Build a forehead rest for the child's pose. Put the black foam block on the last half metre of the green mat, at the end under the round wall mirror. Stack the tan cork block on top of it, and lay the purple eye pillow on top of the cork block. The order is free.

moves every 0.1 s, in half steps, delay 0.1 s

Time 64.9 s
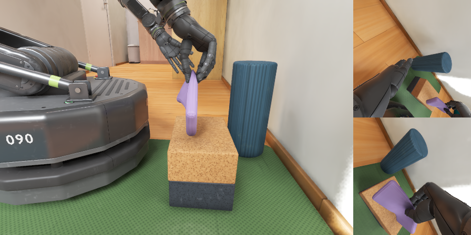C520 R512520374491594467597515519003t517531625i522551626m503548626r487547621l473549609e473454309 L501508454519525405438429468030t556396575i527357597m505346602r482356598l461377586e427432531

R516518499503500517500
R514520498503500517500
R514520498503500517500
R514520498501500516500
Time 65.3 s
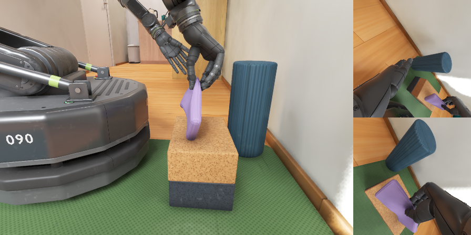C520 R515525374479593469594528519003t517531625i522551626m503548626r487547621l473549609e477454310 L501508454519525405438429468030t556396575i527357597m505346602r482356598l461377586e427432531

R512518499501500516500e524498510
R513518500501500516500
R514520498503500517500
R512520499504500515500
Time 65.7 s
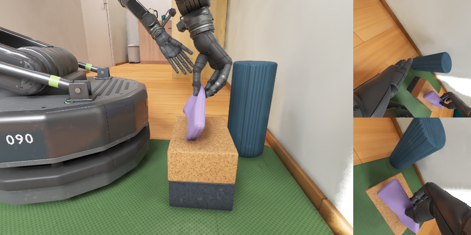C520 R517530374468590469590539519003t517531625i522551626m503548626r487547621l473549609e481454312 L501508454519525405438429468030t556396575i527357597m505346602r482356598l461377586e427432531

R512518499502500514500
R512518499501500512500
R510518498501500512500
R510518498501500512500
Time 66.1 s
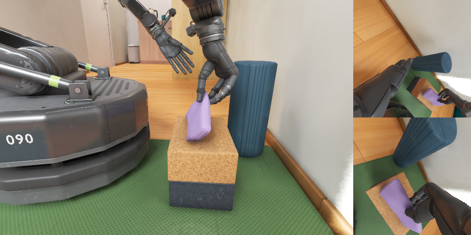C520 R519534373459586470586547520003t517531625i522551626m503548626r487547621l473549609e484454315 L501508454519525405438429468030t556396575i527357597m505346602r482356598l461377586e427432531

R511518501503500513500
R509520500501500512500
R510520498501500512500
R510518498502500510500
